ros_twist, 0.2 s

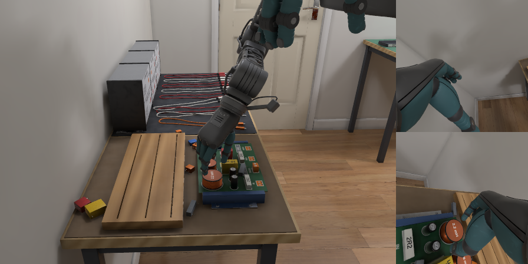R 378 -93 81, 3 -14 -99, 94 34 -2, 35, tips 15 12 124, 15 81 125, 7 44 74, -10 40 66. L 449 243 459, 0 0 -100, -100 0 0, 96, tips 15 12 123, 21 -106 124, 4 -106 125, -13 -107 122. Base. Camera 702 497 514, -38 -81 -45, -90 43 -1

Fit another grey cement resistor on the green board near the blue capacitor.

right_twist: {linear: {x: 0.101, y: 0.047, z: -0.001}, angular: {x: 0.13, y: 0.06, z: 0.67}}
right_gripper: {position: 0.035}
right_thumb: {thumb_x: 0.000, thumb_y: 0.000, thumb_z: 0.000}
right_index: {index_x: 0.000, index_y: 0.000, index_z: 0.000}
right_middle: {middle_x: 0.000, middle_y: 0.000, middle_z: 0.000}
right_ring: {ring_x: 0.000, ring_y: 0.000, ring_z: 0.000}
left_twist: {linear: {x: 0.000, y: 0.000, z: 0.000}, angular: {x: 0.00, y: 0.00, z: 0.00}}
left_gripper: {position: 0.096}
left_thumb: {thumb_x: 0.000, thumb_y: 0.000, thumb_z: 0.000}
left_index: {index_x: 0.000, index_y: 0.000, index_z: 0.000}
left_middle: {middle_x: 0.000, middle_y: 0.000, middle_z: 0.000}
left_ring: {ring_x: 0.000, ring_y: 0.000, ring_z: 0.000}
cmd_vel: {linear: {x: 0.000, y: 0.000}, angular: {z: 0.00}}
